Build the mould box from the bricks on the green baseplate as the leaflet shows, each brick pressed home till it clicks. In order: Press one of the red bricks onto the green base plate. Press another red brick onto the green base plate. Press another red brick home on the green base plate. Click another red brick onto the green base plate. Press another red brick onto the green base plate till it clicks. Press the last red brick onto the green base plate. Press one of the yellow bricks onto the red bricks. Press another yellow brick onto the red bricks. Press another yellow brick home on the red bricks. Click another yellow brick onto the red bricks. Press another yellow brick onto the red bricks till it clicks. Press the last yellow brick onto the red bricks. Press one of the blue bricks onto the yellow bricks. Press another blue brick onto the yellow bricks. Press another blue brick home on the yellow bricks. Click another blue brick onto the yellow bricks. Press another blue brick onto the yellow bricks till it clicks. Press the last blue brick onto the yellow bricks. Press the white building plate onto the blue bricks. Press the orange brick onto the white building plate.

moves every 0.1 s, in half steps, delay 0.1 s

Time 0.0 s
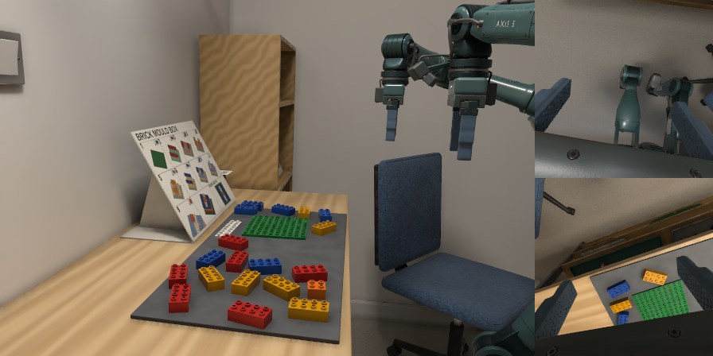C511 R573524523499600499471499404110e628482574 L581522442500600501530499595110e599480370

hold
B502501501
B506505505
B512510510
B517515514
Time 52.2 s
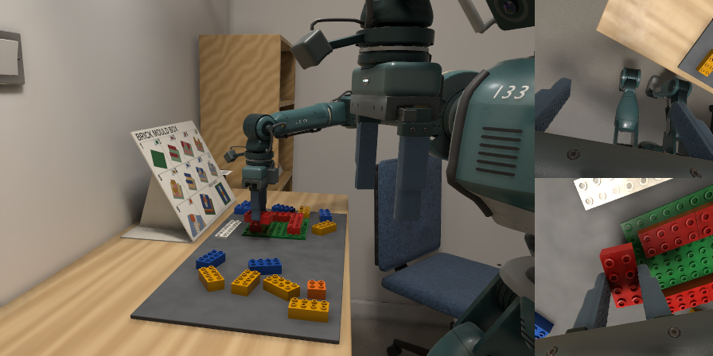C511 R493571506499600500528501596030e554508546 L525522357499600501492499600110e569480298

R544510543500482498500
R522516523500490500500
R510514508
R503506504502498500500
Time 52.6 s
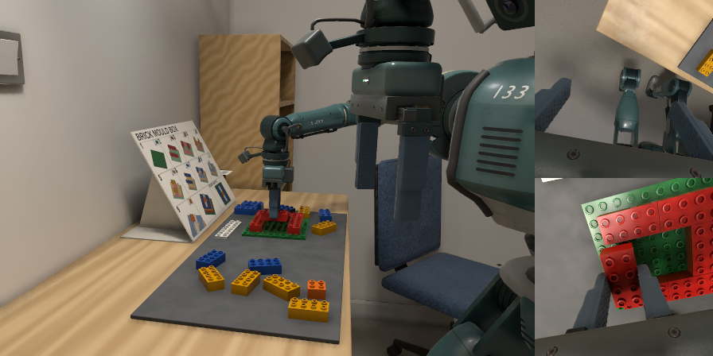C511 R501573514500600500516500599030e566508551 L525522357499600501492499600110e569480298

hold
hold
R502506498499500494500
R502512498498500488500
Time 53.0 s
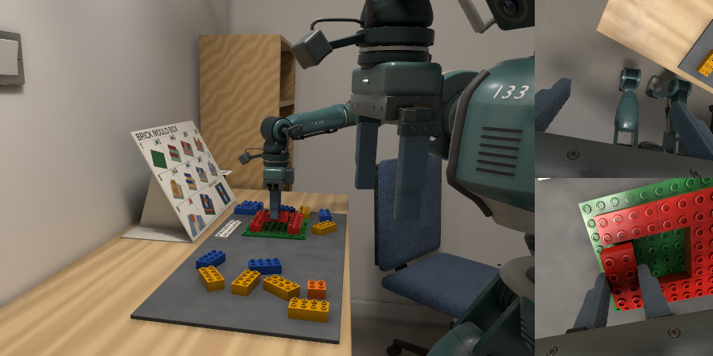C511 R501574515500600500515500599030e566509551 L525522357499600500492499600110e569480298

R500514500498500490500
R500510500
R498506500
R496504501501500504500
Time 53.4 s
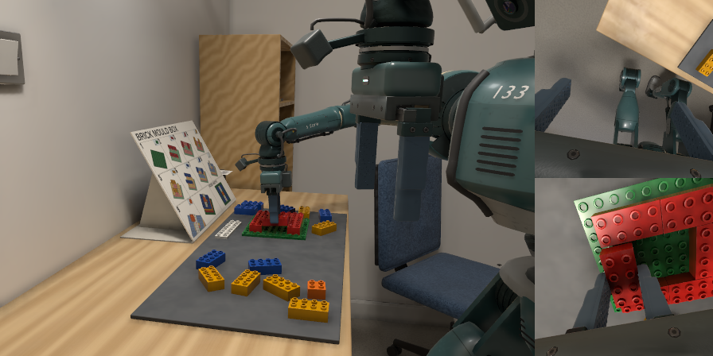C511 R501576515506600499515500599030e563509550 L525522357499600500492499600110e569480298

R498504500501500508500
R500506500502500510500
R502508500501500508500
R502508500
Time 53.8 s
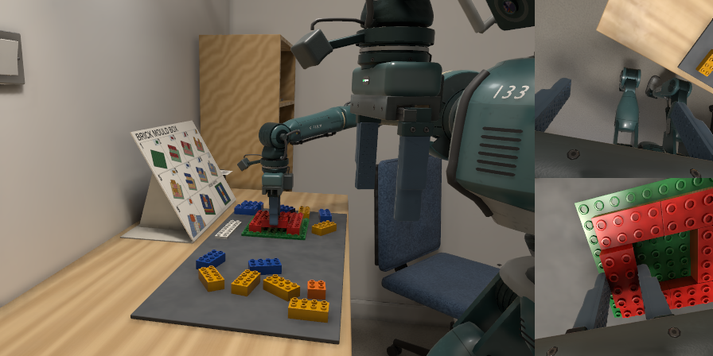C511 R501577515500600500515500599030e565509550 L525522357499600500492499600110e569480298

hold
R500502500
hold
hold
R500504500
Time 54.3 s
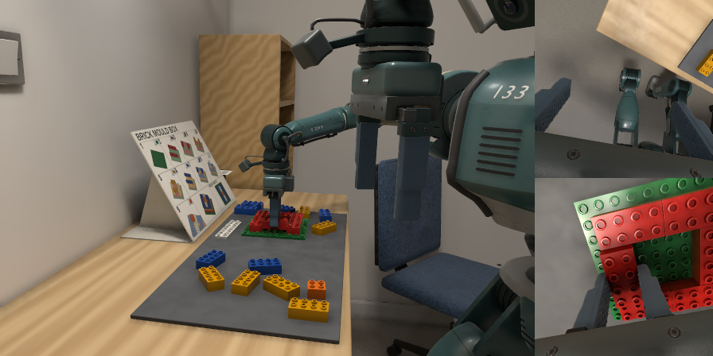C511 R501578515500600500515500599030e566509551 L525522357499600500492499600110e569480298

R500510500
R500512500
R500510500
R500514500
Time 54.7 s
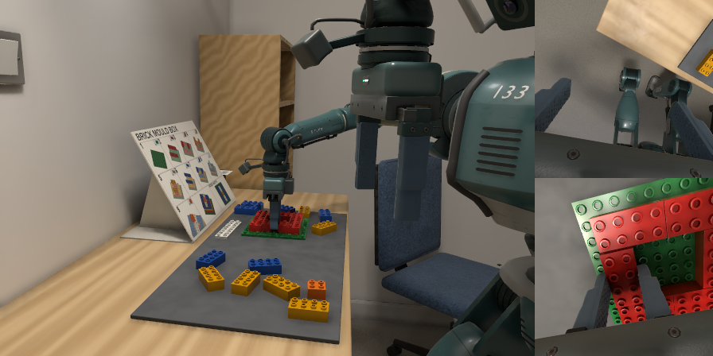C511 R501580515500600500515500599030e565510551 L525522357499600500492499600110e569480298

R500518500
R500524500500500500500
R500528500
R500530500
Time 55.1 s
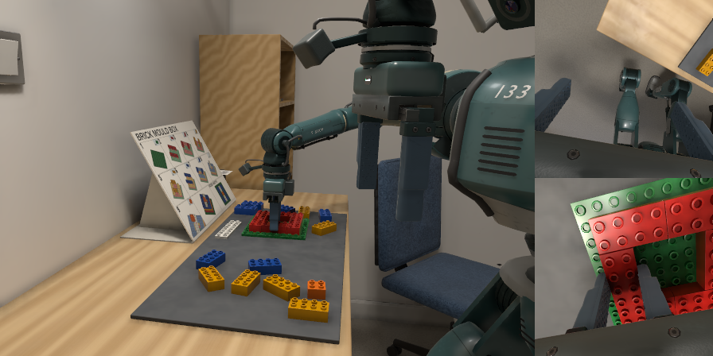C511 R501581515499600501515499599030e565510550 L526522357499600501492499600110e569480298

R500528500
R500518500
R500506500
R500504500
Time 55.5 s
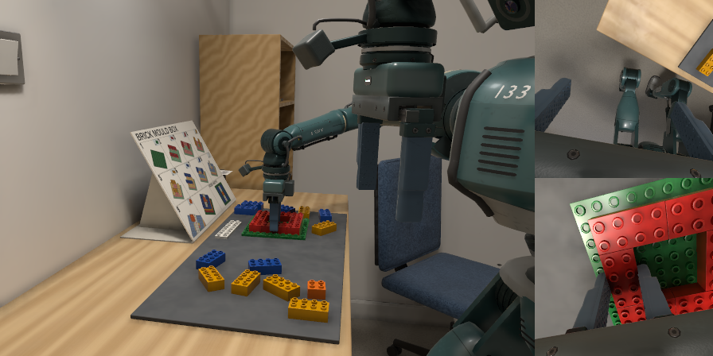C511 R501581515499600501515499599030e565510550 L526522357499600501492499600110e569480298

hold
hold
hold
R500500500
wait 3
R500500500500500500512
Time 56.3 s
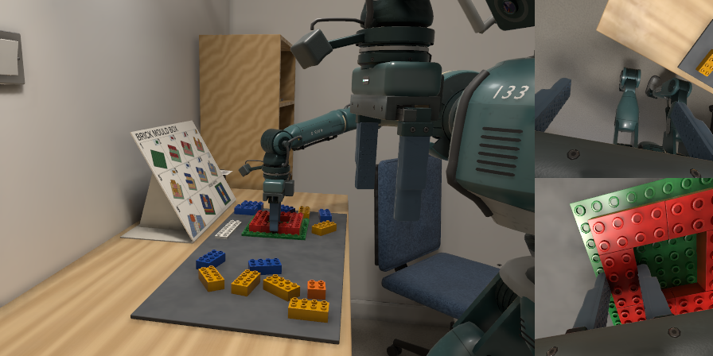C511 R501581515499600501515499599030e565510551 L525522357499600500492499600110e569480298

hold
hold
hold
hold
R500490500
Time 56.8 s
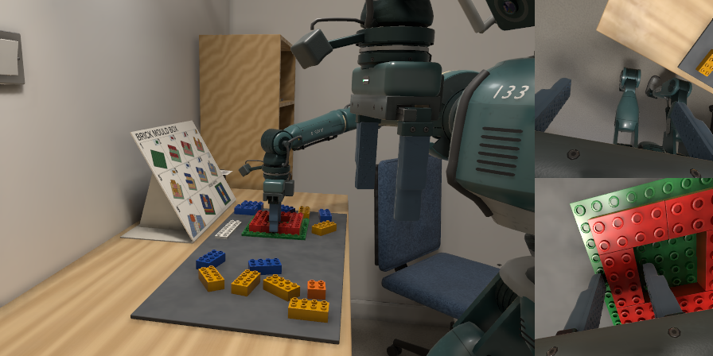C511 R501581515499600501515499599042e565510551 L525522357499600500492499600110e569480298

R500474498498502498500
R499458474498508498500
R500448443500516500500
R502456418502522500500
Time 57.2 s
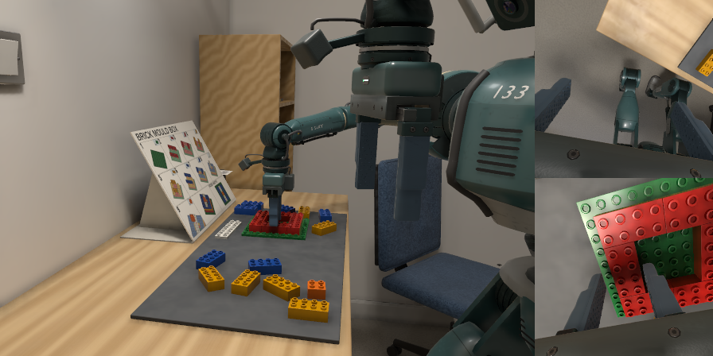C511 R501574510500600500520500598042e563509550 L525522357499600500492500600110e569480298

R502472404500524500500
R500486396500522500500
R501492392500524500500
R501498392500524500500e427496456
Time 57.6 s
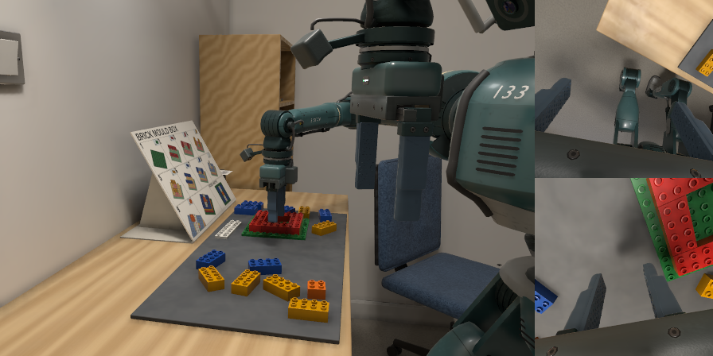C511 R502569492500600500535500594042e554509546 L525522357499600500492500600110e569480298

R502502394500524500500
R502506394500524500500
R501510392498524500500
R502514394498524500500
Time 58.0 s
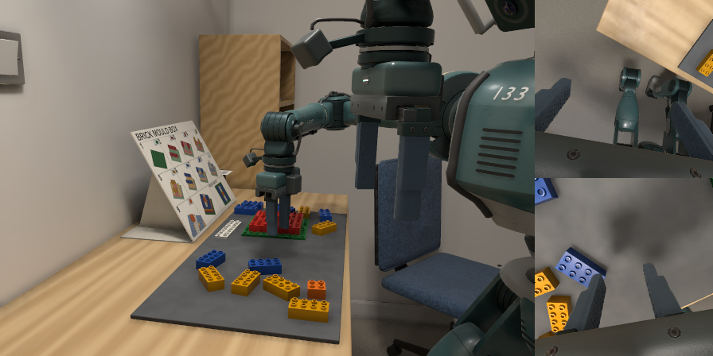C511 R502569468500600501551499586042e538510534 L525522357499600500492500600110e569480298

R502518396500522500500
R501522400500522500500
R502526406500522502500
R502526429498516502500
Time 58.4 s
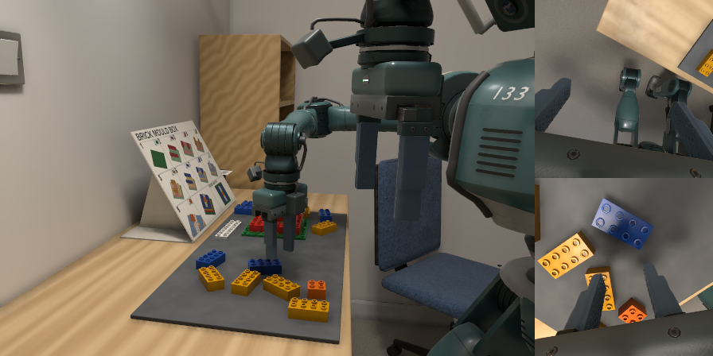C511 R503573445500600500566499575042e524513516 L525522357499600500492500600110e569480298

R500522455498510500500
R500512480498506500500
hold
R500500500500500500500
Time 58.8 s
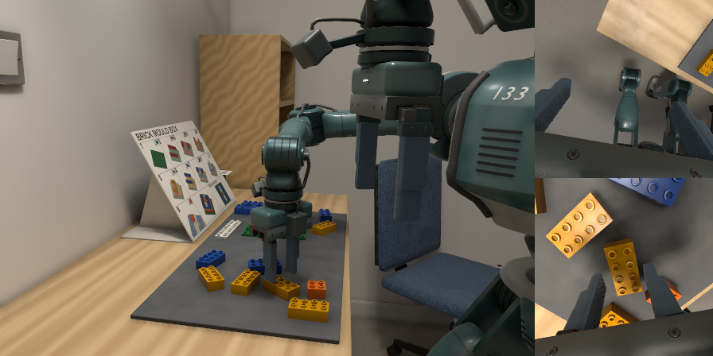C511 R503577433500600500572500569042e520516506 L525522357499600500492500600110e569480298

hold
hold
R500506502
R500514502e500498500
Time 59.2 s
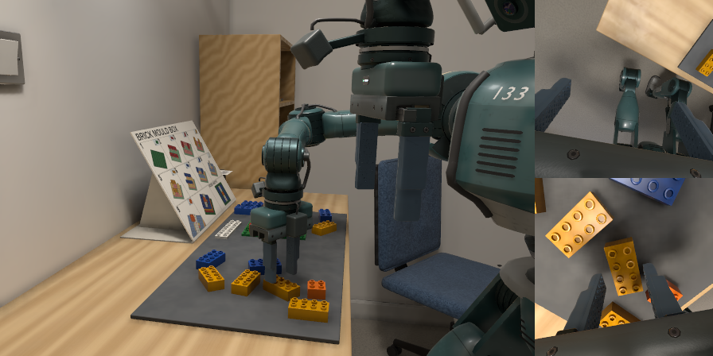C511 R503577433500600500573500569042e519516506 L525522357499600500492499600110e569480298

R500520502
R500520500
R500516500
R500510500
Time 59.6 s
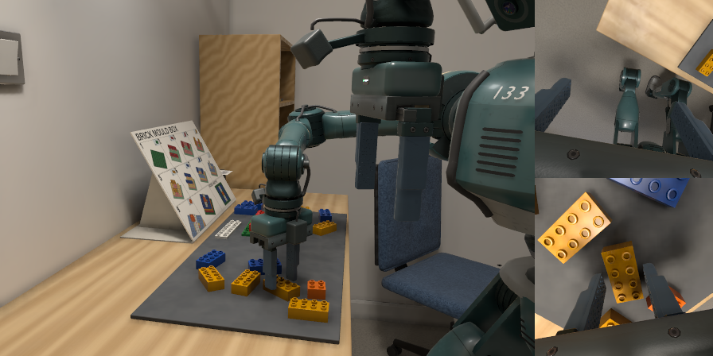C511 R503581434500600500572500569042e520517506 L525522357499600500492499600110e569480298

hold
R500502500
R500500500500502500460
R500500500500502500460
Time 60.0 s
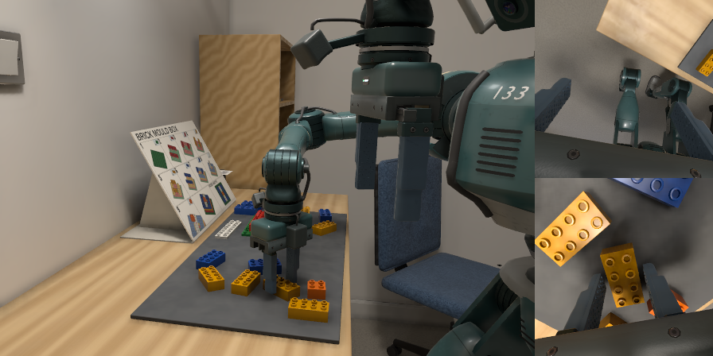C511 R503582434500600500572500569042e520518506 L525522357499600500492499600110e569480298

R500500500500500500460
R500500500500498500467
hold
R500488500
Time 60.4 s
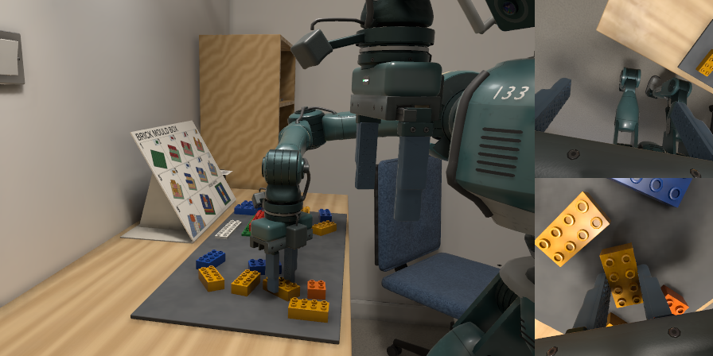C511 R503582434500600500573500569030e520518506 L525522357499600500492499600110e569480298

R500474502
R502458524500494500500
R503448552500484500500
R506454578500478500500
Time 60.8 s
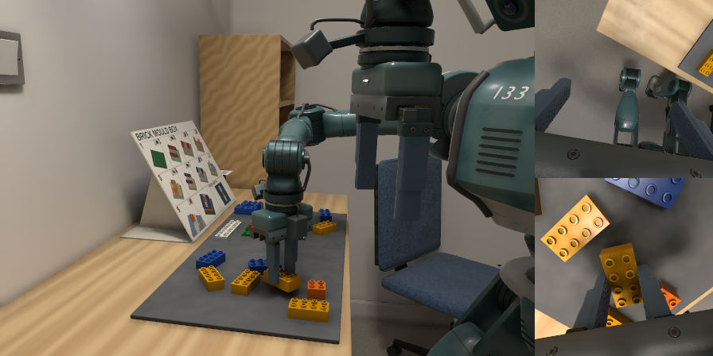C511 R503577436500600500571500570030e520515509 L525522357499600501492499600110e569480298

R508470594500476498500
R510482602500476498500
R508490602502476500500
R508496602502476500500
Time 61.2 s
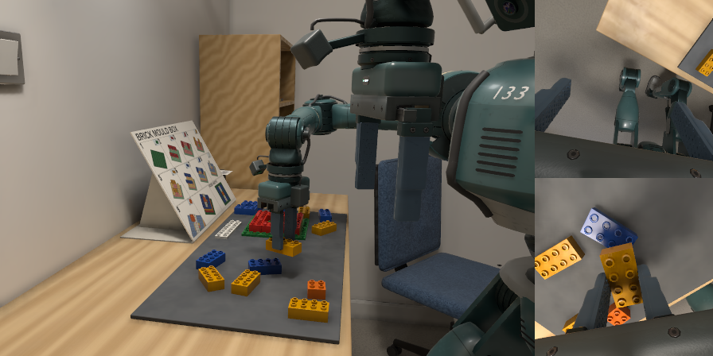C511 R505569456500600499557501582030e531511526 L525522357499600501492499600110e569480298

R508498604500478498500
R510502606500478498500
R510504604500476500500e580490553
R508506602500476500500
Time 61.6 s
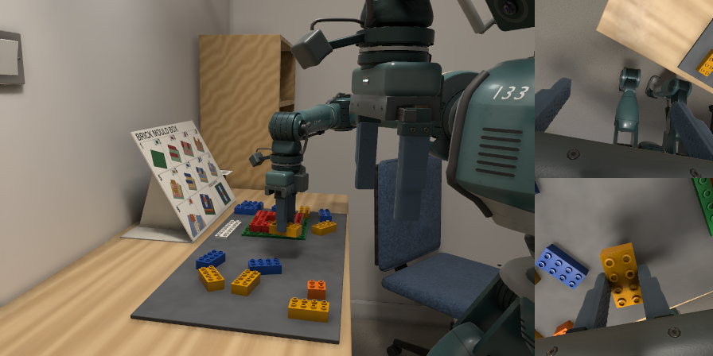C511 R507569479500600499542500591030e548510542 L525522357499600501492499600110e569480298

R508508602502476500500
R507510600502476500500
R508512594500478500500
R507512572500484500500
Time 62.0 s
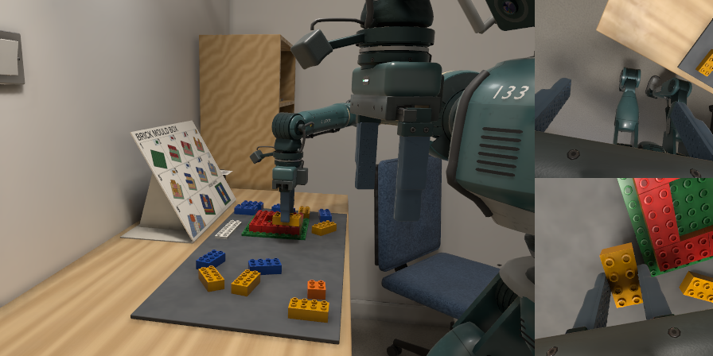C511 R508571502500600500525500597030e565509550 L525522357499600501492499600110e569480298

R504508544500490500500
R502504522502494500500
R499502508
hold
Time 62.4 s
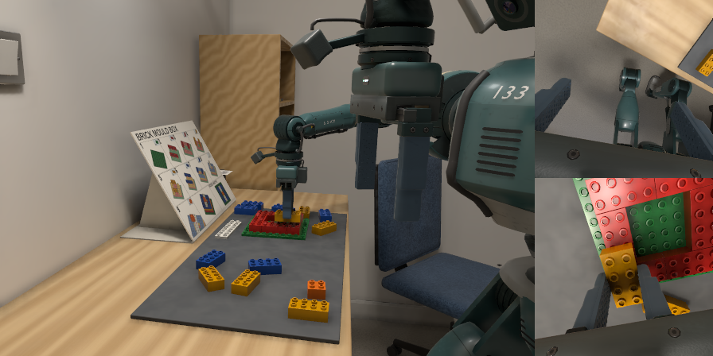C511 R509573513500600500516500599030e572509553 L525522357499600501492499600110e569480298

hold
R500506498498500502500
R500514498
R500514500
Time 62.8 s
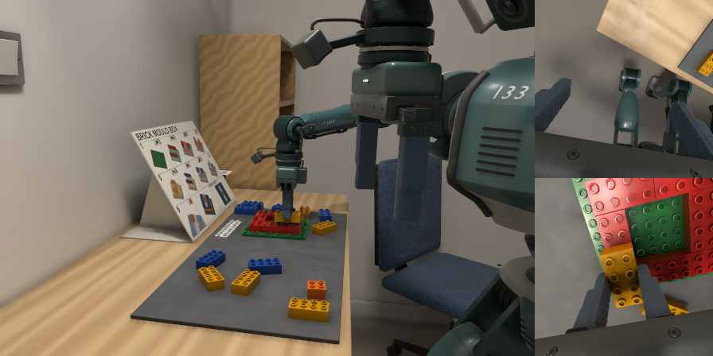C511 R509573513499600500516500599030e573509553 L525522357499600500492499600110e569480298

R500512500
R500514500
R500518500
R500524500500500500500
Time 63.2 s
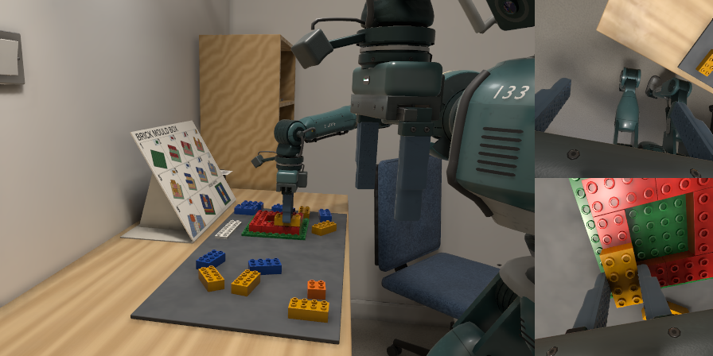C511 R509575513499600500516500599030e573509553 L526522357499600501492499600110e569480298

R500528500
R500526500
R500528500
R500518500
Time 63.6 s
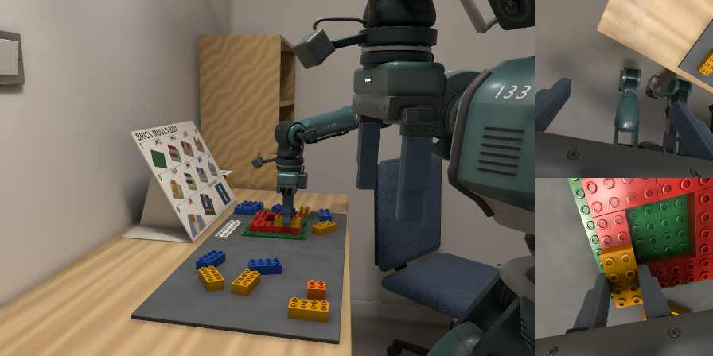C511 R509576513498600501516500599030e572509553 L526522357499600501492499600110e569480298

R500506500
R500504500
hold
hold
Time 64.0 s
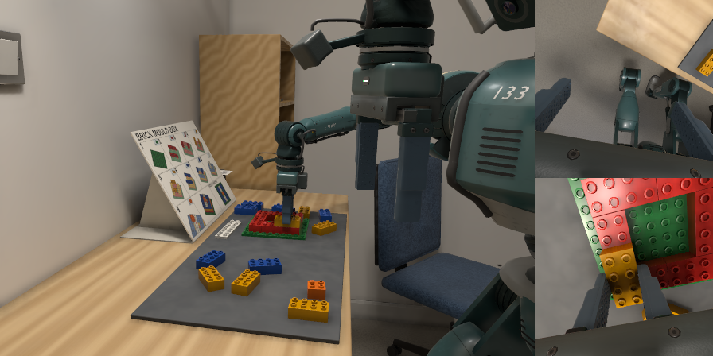C511 R509576513498600500516500599030e572509553 L526522357499600501492499600110e569480298

hold
R500500500500500500500
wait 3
R500500500500500500512
hold
hold
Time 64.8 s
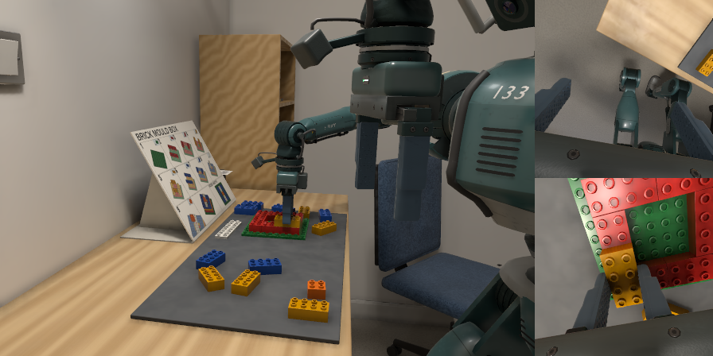C511 R509576513498600500516500599031e572509553 L525522357499600500492499600110e569480298

hold
hold
R500490500500500498500
R500476498
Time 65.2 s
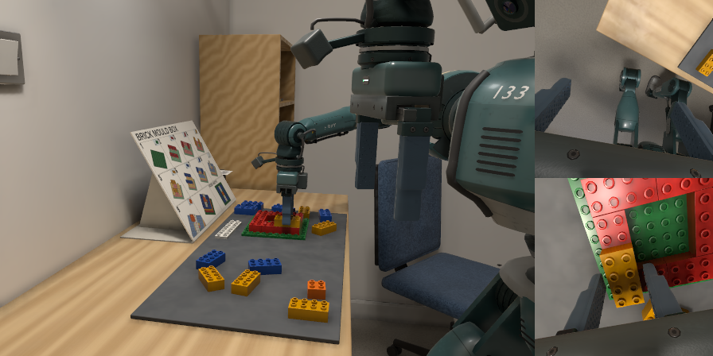C511 R509576513498600500516500599042e573509553 L525522357499600500492499600110e569480298

R501464482500500498500
R504458463
R503470435
R503490410
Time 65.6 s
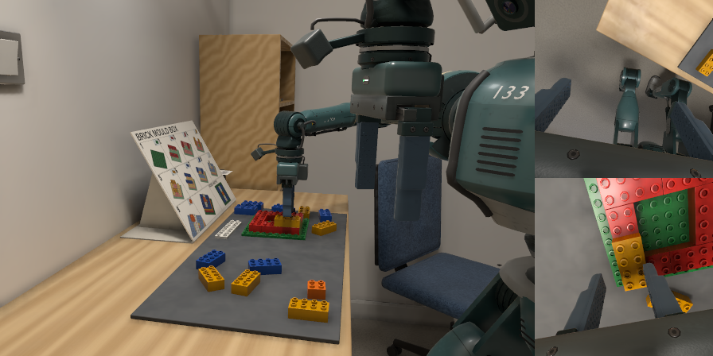C511 R509569509500600500516500599042e571509552 L525522357499600500492500600110e569480298

R502504398
R504508396500502500500
R504508398e424506462
R504508398e423504457
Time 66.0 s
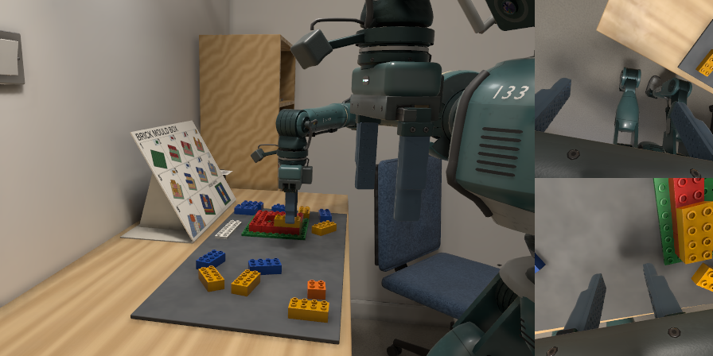C511 R510568488500600501516499599042e556510547 L525522357499600500492500600110e569480298

R504510398e422506447
R504510398
R504510398498502500500
R504512398
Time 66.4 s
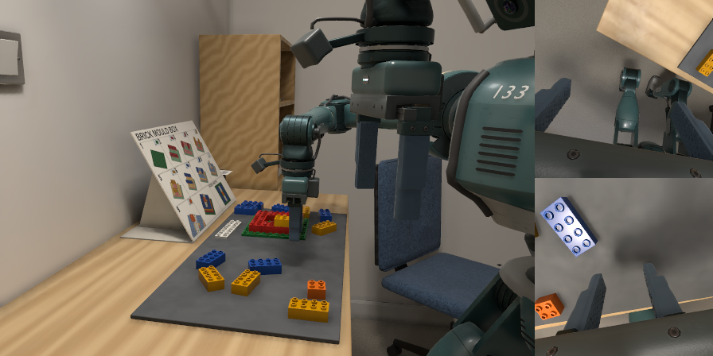C511 R511570465500600501517499599042e538512534 L525522357499600500492500600110e569480298

R502512398
R502512398
R504514398e449510407
R504514398e455504406
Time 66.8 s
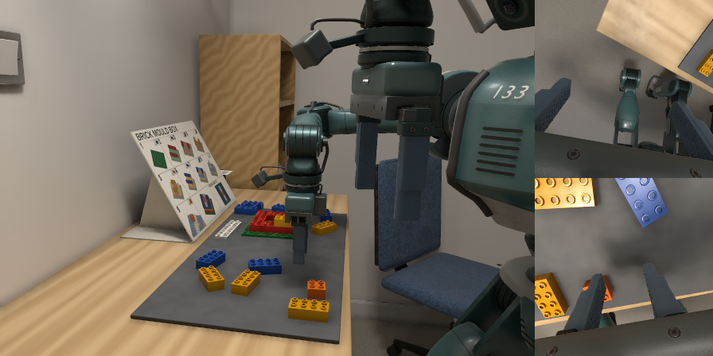C511 R512573442500600500518500598042e524516516 L525522357499600500492500600110e569480298

R503514402500502502500e465512403
R505514410e474512411
R504510430e484506434
R502508455498500500500
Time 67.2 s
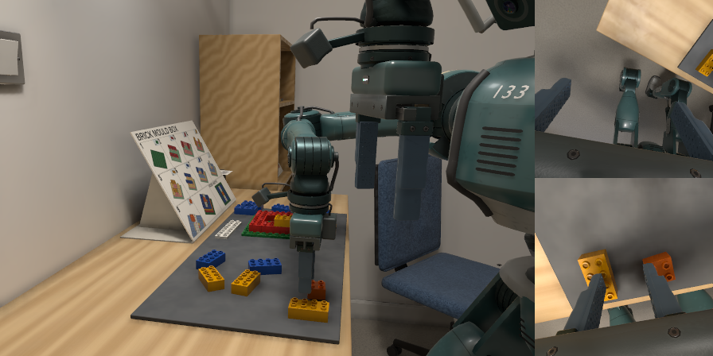C511 R514576420500600501519499598042e516517494 L525522357499600500492500600110e569480298

R500504478
hold
hold
R500508500
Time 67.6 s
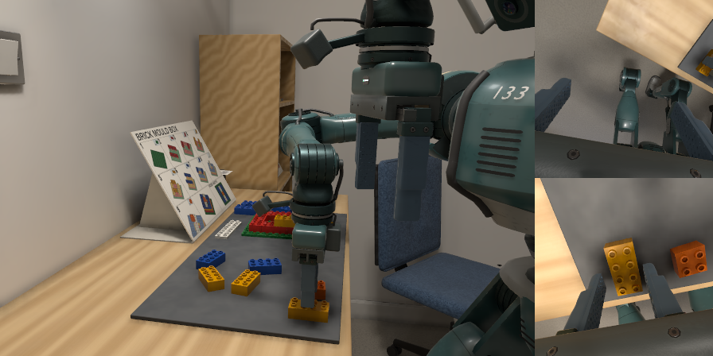C511 R514577413500600500519500598042e515518488 L525522357499600500492499600110e569480298

R500516500
R500520500
R500520500
R500516500
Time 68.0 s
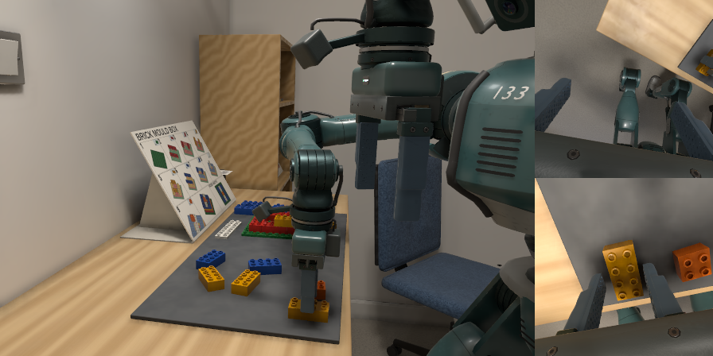C511 R514580413500600500519500598042e515520488 L525522357499600500492499600110e569480298

R500510500
hold
R500502500
R500500500500500500460
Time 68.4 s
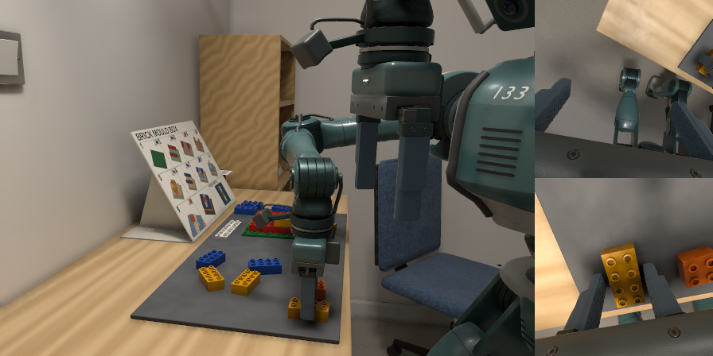C511 R514582413500600500519500598042e515521488 L525522357499600500492499600110e569480298

R500500500500500500460
R500500500500500500460
hold
R500498500
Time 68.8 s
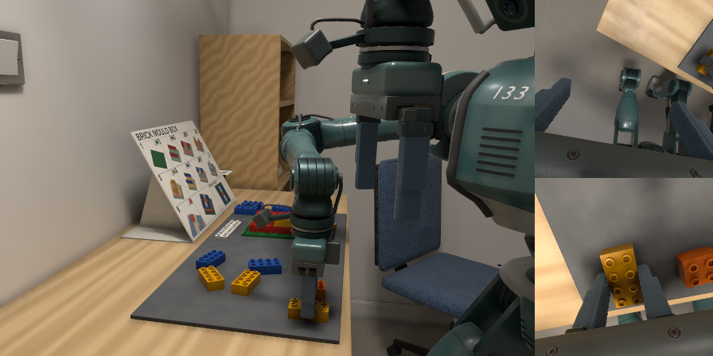C511 R514583413500600500519500598031e515521488 L525522357499600500492499600110e569480298

R501486504
R500472512
R500456535
R498446559
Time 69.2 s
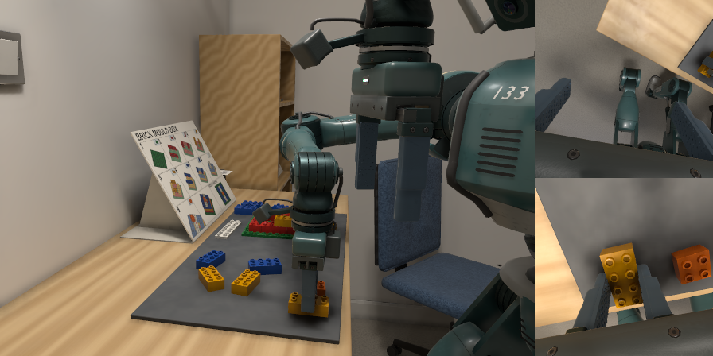C511 R514579415500600500519500598030e515520490 L525522357499600501492499600110e569480298

R500452581
R500462591
R499468598
R500474602502498498500
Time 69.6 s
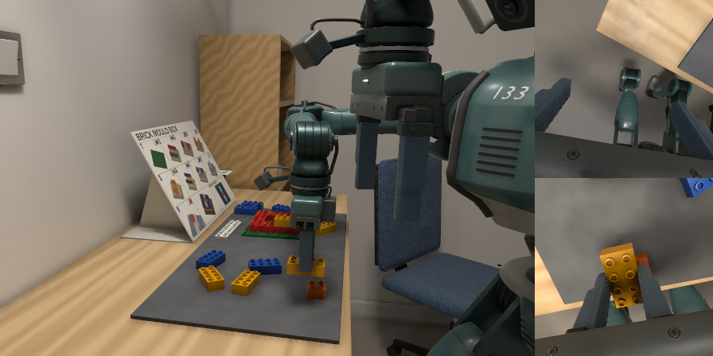C511 R514569431499600499519501598030e519514506 L525522357499600501492499600110e569480298

R501480601
R501484601
R500488602
R500490602
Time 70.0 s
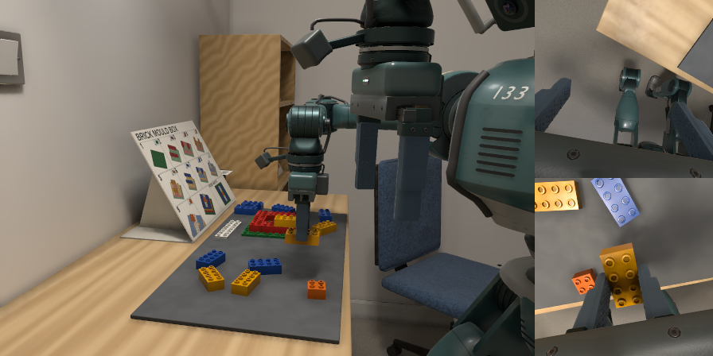C511 R514564454500600500518500598030e531511527 L525522357499600501492499600110e569480298

R500492602500498500500
R500494604
R500498604
R500502602
